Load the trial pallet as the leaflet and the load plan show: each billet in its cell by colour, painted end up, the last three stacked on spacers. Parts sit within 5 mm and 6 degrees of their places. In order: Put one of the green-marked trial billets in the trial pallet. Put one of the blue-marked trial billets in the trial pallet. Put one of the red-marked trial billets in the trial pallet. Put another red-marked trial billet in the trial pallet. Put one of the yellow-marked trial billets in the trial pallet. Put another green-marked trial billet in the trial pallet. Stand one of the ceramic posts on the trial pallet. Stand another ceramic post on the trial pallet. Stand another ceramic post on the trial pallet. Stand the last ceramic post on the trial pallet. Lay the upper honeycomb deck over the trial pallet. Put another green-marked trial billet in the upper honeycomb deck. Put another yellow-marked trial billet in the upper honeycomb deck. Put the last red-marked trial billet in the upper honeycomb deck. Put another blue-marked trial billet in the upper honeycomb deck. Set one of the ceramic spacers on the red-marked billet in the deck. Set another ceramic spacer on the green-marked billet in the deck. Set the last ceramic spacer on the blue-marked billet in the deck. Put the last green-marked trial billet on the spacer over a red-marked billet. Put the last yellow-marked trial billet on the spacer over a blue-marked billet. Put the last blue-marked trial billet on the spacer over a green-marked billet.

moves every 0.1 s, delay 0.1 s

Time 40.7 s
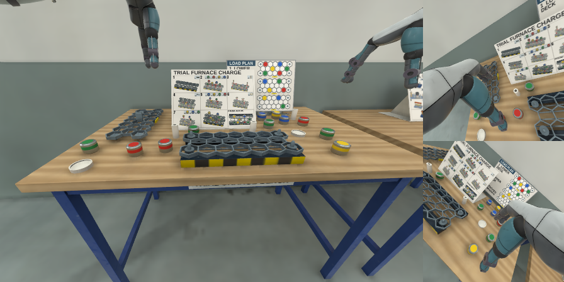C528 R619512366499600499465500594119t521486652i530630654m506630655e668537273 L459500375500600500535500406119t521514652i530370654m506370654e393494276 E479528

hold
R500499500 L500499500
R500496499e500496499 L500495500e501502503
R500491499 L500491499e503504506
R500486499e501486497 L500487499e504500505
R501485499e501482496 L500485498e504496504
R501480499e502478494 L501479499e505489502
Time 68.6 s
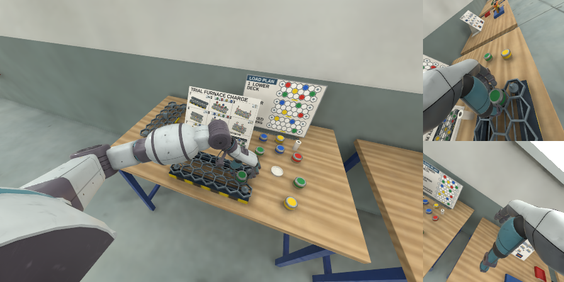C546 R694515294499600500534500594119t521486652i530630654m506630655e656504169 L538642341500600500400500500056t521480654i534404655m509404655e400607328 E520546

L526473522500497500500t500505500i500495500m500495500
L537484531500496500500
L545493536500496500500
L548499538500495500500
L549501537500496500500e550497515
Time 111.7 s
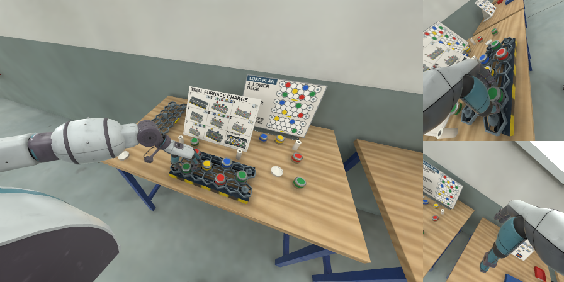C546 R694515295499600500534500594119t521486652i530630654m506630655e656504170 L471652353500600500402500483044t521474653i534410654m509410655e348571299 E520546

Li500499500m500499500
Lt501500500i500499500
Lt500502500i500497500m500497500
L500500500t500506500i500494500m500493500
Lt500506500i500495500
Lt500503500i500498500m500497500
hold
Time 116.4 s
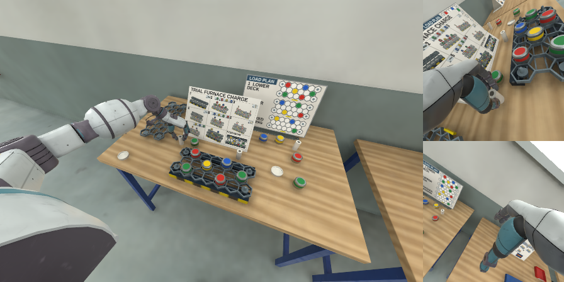C547 R694515294499600500534500594119t521486652i530630654m506630655e656504169 L456652406500600500402500483019t522464653i534424655m509425654e365586314 E520546

L519461491500502500500
L530464485500503500500t501486496i499508497m499507497e503490508
L540470479499504500500t501484496i498509497m499508497e507495510
L545477476499504500500e510500511
L547483474499504500500t501483496e513505511
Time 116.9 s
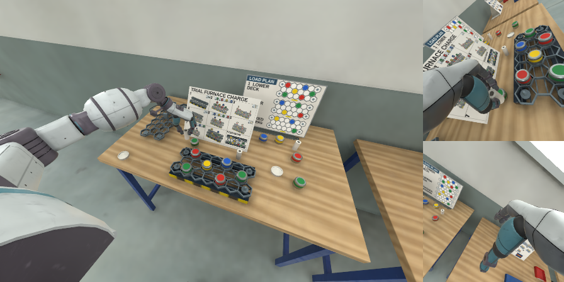C546 R694515295499600500534500594119t521486652i530630654m506630655e656503170 L471636398500600500401500488018t522464653i533424654m508426654e367583318 E520546

L548486474500504499500e515506512
L548487473500504499500
L548491471500504500500
L548492470500503500500
L548493471500502499500
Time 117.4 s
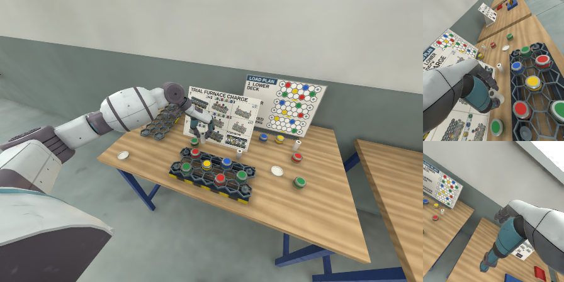C546 R694515294499600500534500594119t521486652i530630654m506630655e656503170 L495630384499600500400499494018t522463653i533424655m508426655e376587324 E520546

L548493471500502499500
L547494470500502499500
L547496469500502500500e528510515
L547497469500502500500e530510515
L548497470500502499500e533511514
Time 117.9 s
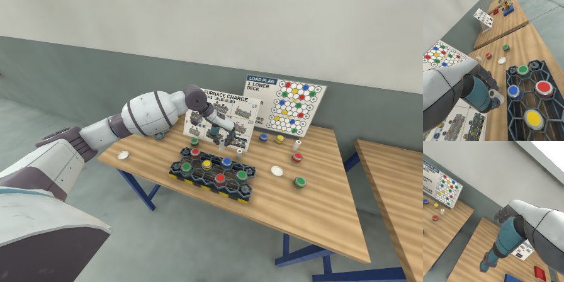C546 R694515294499600500534500594119t521486652i530630654m506630655e656503169 L521628367500600501400500498018t522463653i533424655m508426655e389592331 E520546

L548499469e535513512
L547502469500501499500
L546505468500502500500
L541510472
L533517478
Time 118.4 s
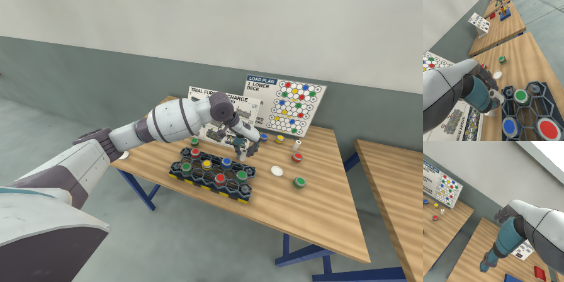C546 R694515295499600500534500594119t521486652i530630654m506630655e656503170 L542630354500600500400500500018t522463653i533424655m508426655e408600337 E520546

L520520486
L509518492
L503510498t500484495
L500505499
hold
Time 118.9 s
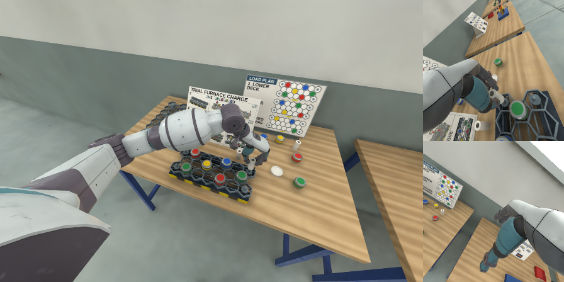C546 R694515295499600500534500594119t521486652i530630654m506630655e656504169 L548637350500600500400500500018t522463653i533424655m508426655e412604336 E520546

hold
hold
L501505500
L501509500
L500513500
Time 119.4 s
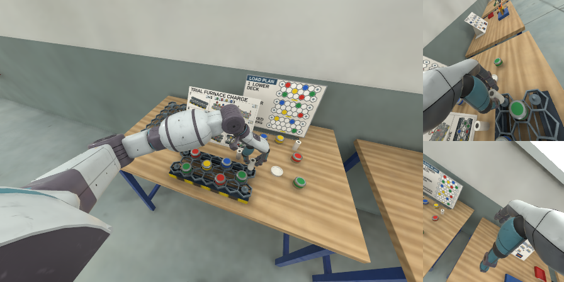C546 R694515295499600500534500594119t521486652i530630654m506630655e656504170 L548639350500600500400500500018t522463653i533424655m508426655e412605335 E520546

L500512501
L500512500
L500511500
L500508500
L500505500t500488497i499507498m500506498
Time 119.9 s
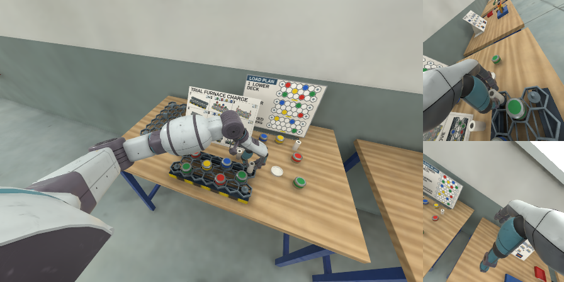C546 R694515295499600500534500594119t521486652i530630654m506630655e656504170 L548644350500600500400500500018t522463653i533424655m508426655e412607334 E520546

L500503500t500496499i500502499m500502499
Lt500501500i500499500m500499500
hold
Lt500501500i500499500m500499500
Lm500499500
Lt500503500i500497500m500497500
Lt500507500i500492500m500491500
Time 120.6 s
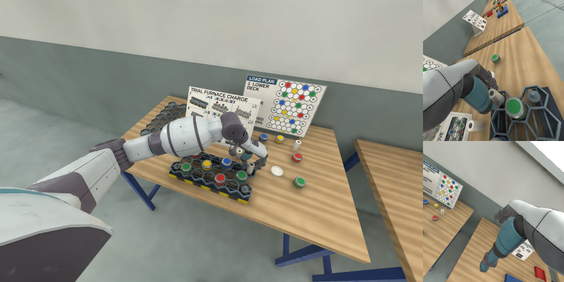C546 R694515295499600500534500594119t521486652i530630654m506630655e656504170 L548645350500600500400500500023t521466653i534421655m509423655e412608333 E520546

L500500500i500491500m500490500
Lt500503500i500495500
hold
L500497500t500499500
L500491500
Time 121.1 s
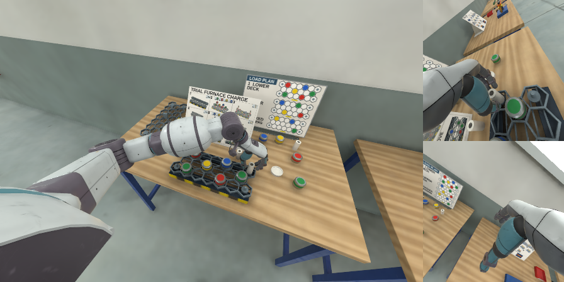C546 R694515295499600500534500594119t521486652i530630654m506630655e656504170 L548645350500600500400500500037t521471653i534414655m509413655e412608333 E520546

L500483501
L500474502
L497474507500501500500t500503500i500496500m501497500
L495479517500502500500t500504500
L491491529499504500500m500497500
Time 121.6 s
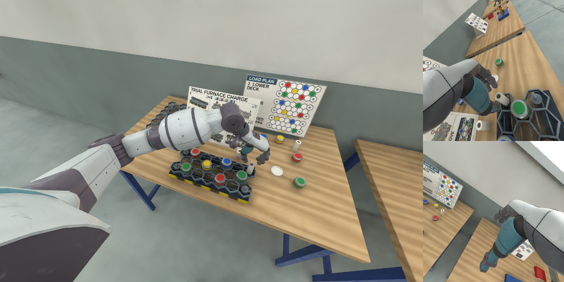C546 R694515295499600500534500594119t521486652i530630654m506630655e656504170 L547635353500600501400500501042t521473653i534411655m509411655e412603337 E520546

L488501541499504500500
L486509547500504500500
L486514548500503501500e500493504
L487518541500503500500e501496503
L489522530
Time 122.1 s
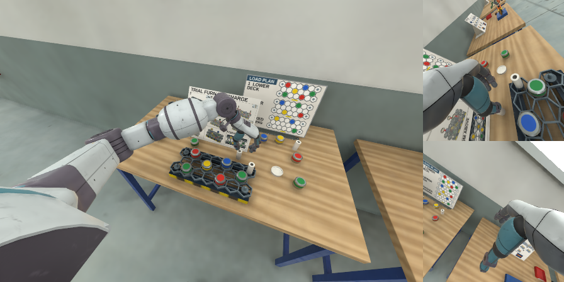C547 R694515295499600500534500594119t521486652i530630654m506630655e656504169 L541638375500600500400500508044t521474653i534410655m509410655e411599338 E520546

L493523517
L497517508
L499510502
hold
hold
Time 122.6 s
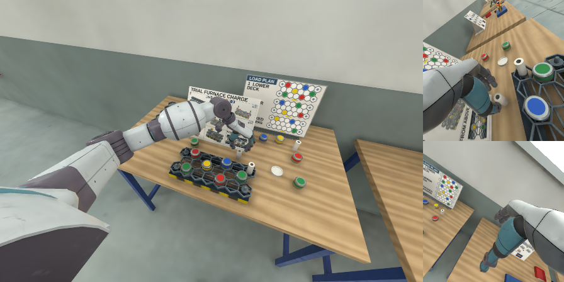C546 R694515294499600500534500594119t521486652i530630654m506630655e656504170 L539646379501600500400501508044t521474653i534410655m509410655e411602337 E520546

hold
hold
L501508500
L502516501t500498500i500502500m500503500
L501521500t500495500i500505500m500506500
L500518500t500495500i500505500
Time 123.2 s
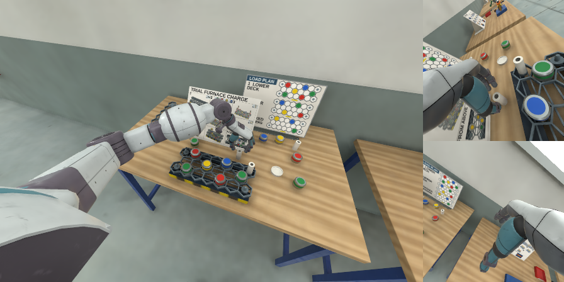C546 R694515295499600500534500594119t521486652i530630654m506630655e656504170 L539650379501600500400501508042t521473653i534411655m509411655e412604336 E520546

L500515500t500496500i500505500m500506499
L500511500t500496500i500505500m500506500
Li500505500m500505500
Lt500496500i500505500m500505500
L500500500t500496500i500505500m500506500
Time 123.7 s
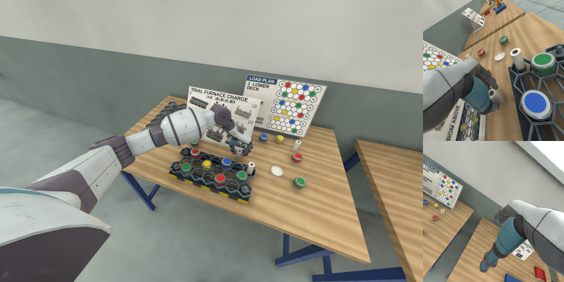C546 R694515294499600500534500594119t521486652i530630654m506630655e656504169 L539656379501600500400501508027t522467653i534419655m509420655e412605335 E520546

Lt500496500i500505500m500505500
Lt500496500i500506500m500501500
Lt500501500i500506500
Lt500497499i500502499m500503498
Lt501490497i499504498m500507497
